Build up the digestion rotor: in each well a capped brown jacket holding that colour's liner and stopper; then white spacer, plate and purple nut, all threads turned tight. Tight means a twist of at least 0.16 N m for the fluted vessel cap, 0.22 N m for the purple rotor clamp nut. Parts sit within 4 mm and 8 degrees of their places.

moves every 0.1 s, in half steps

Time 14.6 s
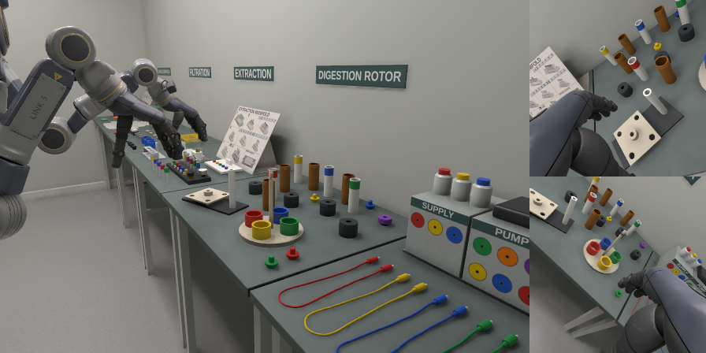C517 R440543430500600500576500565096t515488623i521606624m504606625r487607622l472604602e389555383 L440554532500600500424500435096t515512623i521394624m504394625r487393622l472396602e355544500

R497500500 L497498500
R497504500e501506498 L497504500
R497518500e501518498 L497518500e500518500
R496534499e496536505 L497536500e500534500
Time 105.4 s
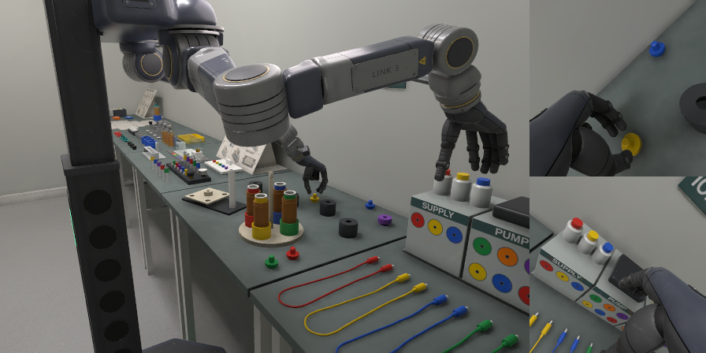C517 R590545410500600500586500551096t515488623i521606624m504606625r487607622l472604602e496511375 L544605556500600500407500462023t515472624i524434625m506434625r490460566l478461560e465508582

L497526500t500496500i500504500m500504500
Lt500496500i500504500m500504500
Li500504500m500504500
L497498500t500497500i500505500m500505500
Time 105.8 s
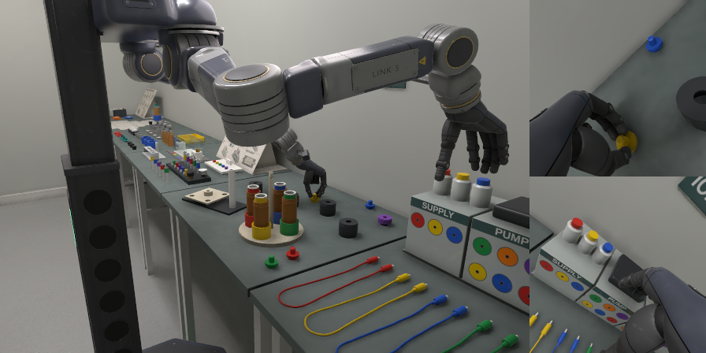C517 R590545410500600500586500551096t515488623i521606624m504606625r487607622l472604602e496511375 L544608556500600500407500462014t515468624i524439625m506439625r490460566l478461560e465511581

Lt500497500i500505500m500505500
Lt500497500i500505500m500505500
Lt500496500i500505500m500505500
Lt500501500i500505500m500499500
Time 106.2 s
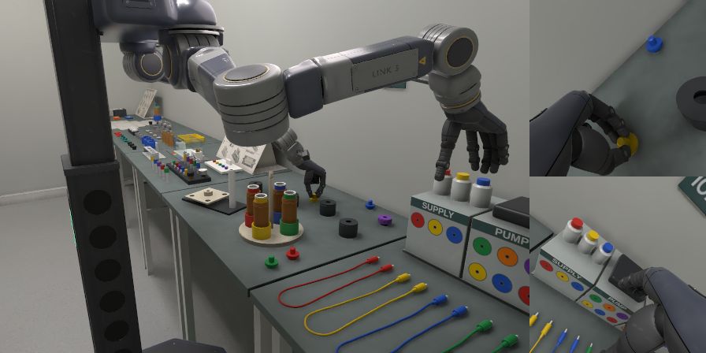C517 R590545410500600500586500551096t515488623i521606624m504606625r487607622l472604602e496511375 L544608556500600500407501462007t515467625i524444626m506444626r490460566l478461560e465511581

Lt500497499i499501499m500501499r500500499l501500499
Lt501491497i499502498m500503498r500500498l501500498
Lt501490497m500504498r500500497l501500497
Lt501492498r500500497
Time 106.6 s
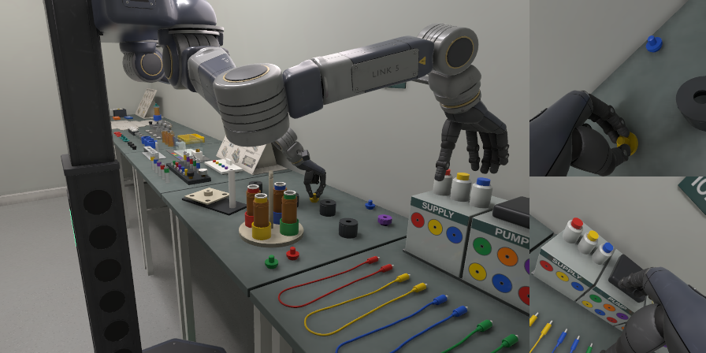C517 R590545410500600500586500551096t515488623i521606624m504606625r487607622l472604602e496511375 L544608556500600500407500462006t515465624i524444625m506443625r490460564l479461558e465511581

Li499504499r500500497l501500497
Lr500500497
Lr500500497l500500498
Lr500500497l500500498
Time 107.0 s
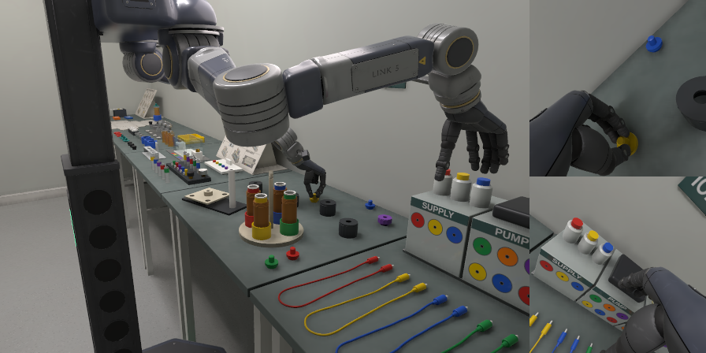C517 R590545410500600500586500551096t515488623i521606624m504606625r487607622l472604602e496511375 L544608556500600500407500462006t515465624i524444625m506444625r490460560l479461555e465511581

L497494500t501492498m499504499l500500498
L497470500r500499497l500499498
L497442500l500499498e500458510
L490418490m500504498e498440513
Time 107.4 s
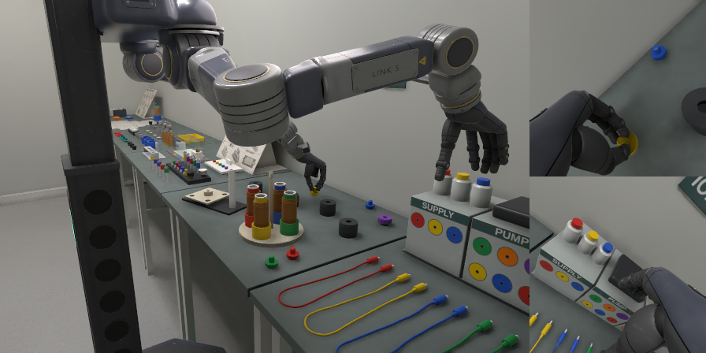C517 R590545410500600500586500551096t515488623i521606624m504606625r487607622l472604602e496511375 L544600556501600500408501462006t515465624i524444625m506444625r490459557l479460552e464506583

L481406476e495432514
L468410456r499499499l500499499e493440510
L457422437499502502500t500492497i499505498m500504498e496448502
L451436425t500490497m500505498r500499499e506458492
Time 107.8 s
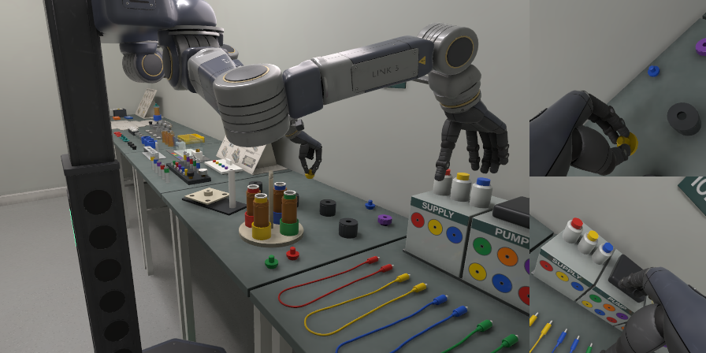C517 R590545410500600500586500551096t515488623i521606624m504606625r487607622l472604602e496512375 L537581545500600500407501463006t515465624i524444625m506444625r490458556l478459551e463493585

L446448419r500498499l500499500e512470484
L447450417500502500500t501490497e517472478
L446456416e519478474
L446452416500502500500e523478470
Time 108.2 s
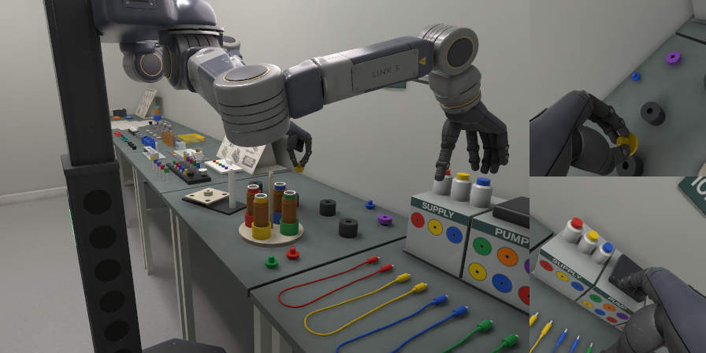C517 R590545410500600500586500551096t515488623i521606624m504606625r487607622l472604602e496511375 L526571527500600500407501464005t515465624i524444625m506444625r490457556l478458551e466487581

L443454417500502500500e526478462
L444454418500502500500e528478456
L446454416e530482450
L446452416500502500500e530480447
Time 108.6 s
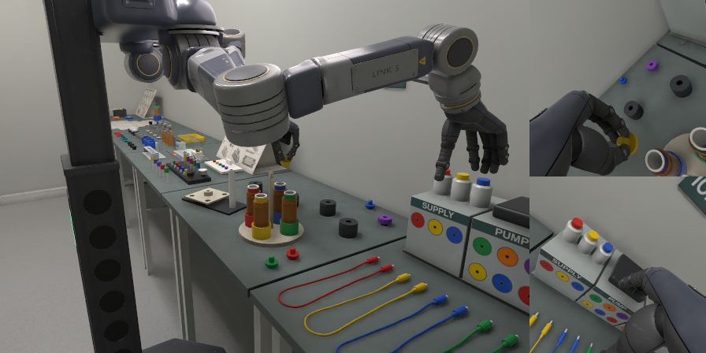C517 R590545410500600500586500551096t515488623i521606624m504606625r487607622l472604602e496511375 L514561508501600500406501465005t515465624i524444625m506444625r490457556l478458551e472482572

L444454415e531482439
L444456415500502500500e531486433
L444460418e528490426
L446482422502502501500e528500423
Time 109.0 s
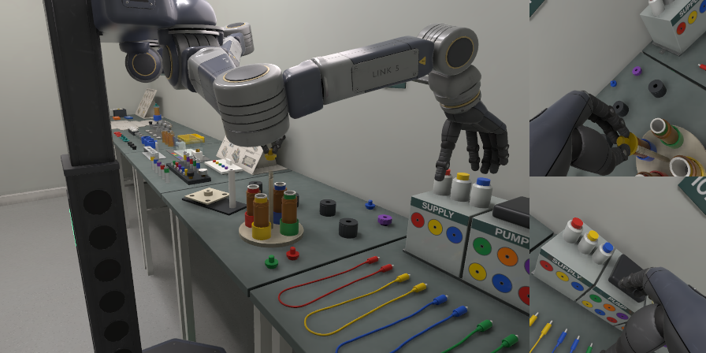C517 R590545410500600500586500551096t515488623i521606624m504606625r487607622l472604602e496511375 L502552490501600501406501466005t515465624i524444625m506444625r490457556l478458551e479478557

L452512428e528514423
L469554454499502502500e522538441
L486586482e517552465
L494584498e511550478
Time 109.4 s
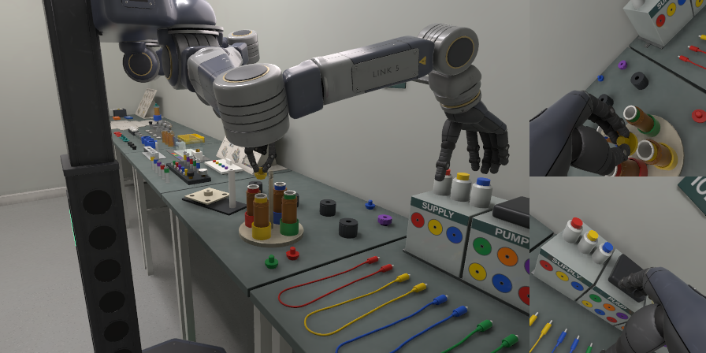C517 R590545410500600500586500551096t515488623i521606624m504606625r487607622l472604602e496511375 L497563481500600501406500467005t515465624i524444625m506444625r490457556l478458551e484485544

L497564500e506538485
L497534500
hold
hold
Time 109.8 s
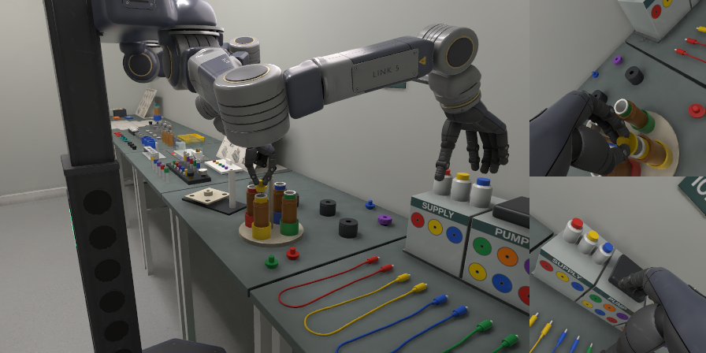C517 R590545410500600500586500551096t515488623i521606624m504606625r487607622l472604602e496511375 L497572481500600501406500467005t515465624i524444625m506444625r490457556l478458551e484490543

hold
L496508502501500498500
L497518500
L497522500
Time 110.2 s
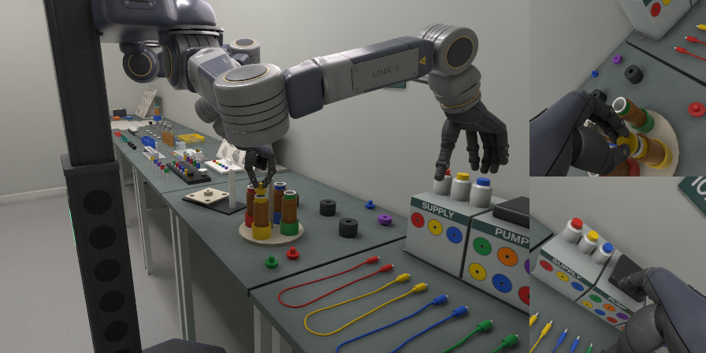C517 R590545410500600500586500551096t515488623i521606624m504606625r487607622l472604602e496511375 L497574481501600501406501467005t515465624i524444625m506444625r490457556l478458551e485492542

L497522500
L496522499498500499500
L496522499
L496526502500500500500
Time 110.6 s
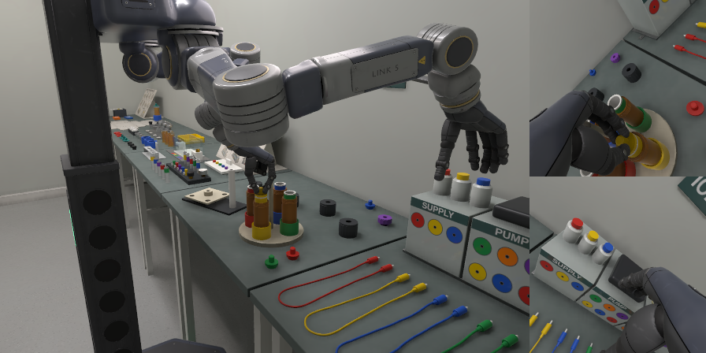C517 R589545410500600500586500551096t515488623i521606624m504606625r487607622l472604602e496511375 L497577481502600500406502467005t515465624i524444625m506444625r490457556l478458551e485495541

L496528502e502510491
L496530502
hold
hold
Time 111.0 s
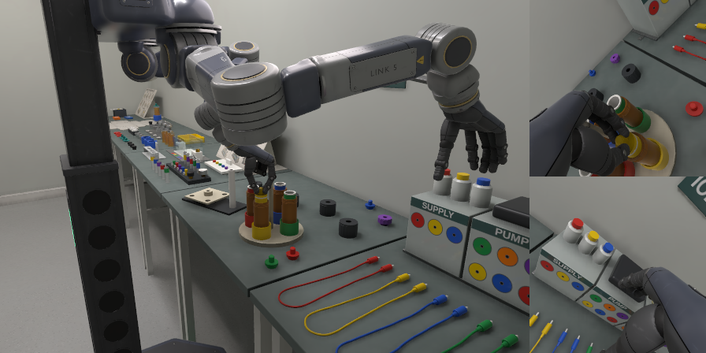C517 R589545410500600500586500551096t515488623i521606624m504606625r487607622l472604602e496511375 L497577481502600500406502467005t515464623i524444625m506444625r490457556l478458551e485494541

hold
L495516504
L495504504t501493498i499504499m500504498
L496498502t500498500i500501500m500501500
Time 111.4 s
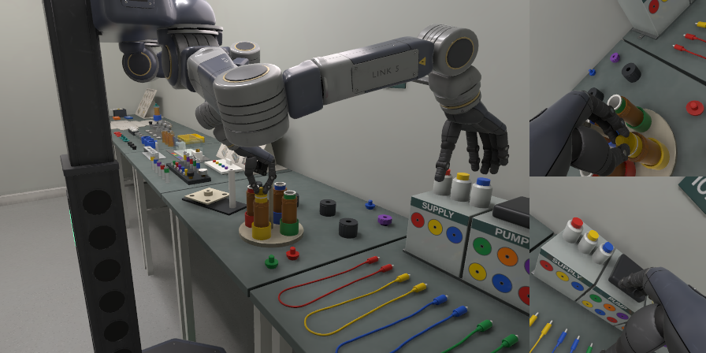C517 R590546410500600500586500551096t515488623i521606624m504606625r487607622l472604602e496511375 L497577481501600501406501467005t515465624i524444625m506444625r490457556l478458551e485494541

L496494502t500501500i500499500m500499500
Lt500502500i500498500m500498500
Lt500503500i500497500m500497500
Lt500504500i500496500m500496500
